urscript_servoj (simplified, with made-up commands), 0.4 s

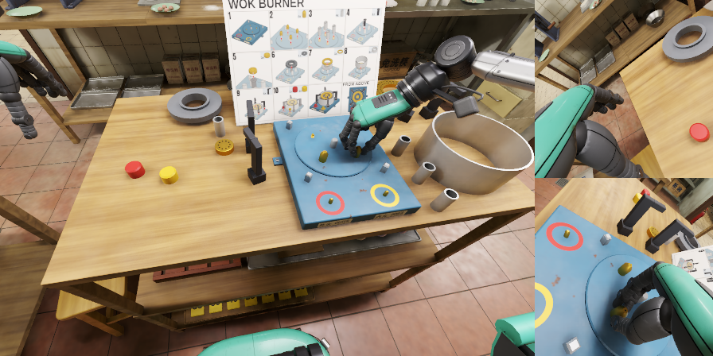R joints 110 72 -109 95 127 -64 -67, 483 -291 58, -2 0 -100, 20 98 0, 9, tips 16 34 125, 23 56 126, 6 58 125, -10 43 56, -22 42 51. L joints 101 72 -79 111 72 -73 41, 541 298 179, 0 0 -100, -100 -1 0, 96, tips 15 12 123, 21 -106 124, 4 -106 125, -13 -107 122, -28 -104 102. Torso joints 217. Base. Head -10 42. Camera 147 -14 420, 61 -13 -78, -17 -99 3
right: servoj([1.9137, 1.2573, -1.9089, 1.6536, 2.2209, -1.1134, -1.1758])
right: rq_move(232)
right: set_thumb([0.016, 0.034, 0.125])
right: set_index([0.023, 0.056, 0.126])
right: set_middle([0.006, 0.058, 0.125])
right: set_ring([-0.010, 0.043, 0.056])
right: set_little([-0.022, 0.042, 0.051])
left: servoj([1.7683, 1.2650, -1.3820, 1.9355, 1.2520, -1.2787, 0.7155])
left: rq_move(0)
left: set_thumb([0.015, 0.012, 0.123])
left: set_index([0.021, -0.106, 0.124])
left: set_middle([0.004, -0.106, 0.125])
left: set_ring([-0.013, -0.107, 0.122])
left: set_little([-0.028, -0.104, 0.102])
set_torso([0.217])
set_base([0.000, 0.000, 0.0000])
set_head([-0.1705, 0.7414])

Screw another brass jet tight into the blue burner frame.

right: servoj([2.0089, 1.4540, -1.9867, 2.0119, 1.5725, -0.7935, -0.0365])
right: rq_move(255)
right: set_thumb([0.017, 0.059, 0.115])
right: set_index([0.020, 0.040, 0.119])
right: set_middle([0.005, 0.048, 0.121])
right: set_little([-0.021, 0.042, 0.051])
left: servoj([1.7699, 1.2609, -1.3816, 1.9327, 1.2512, -1.2815, 0.7158])
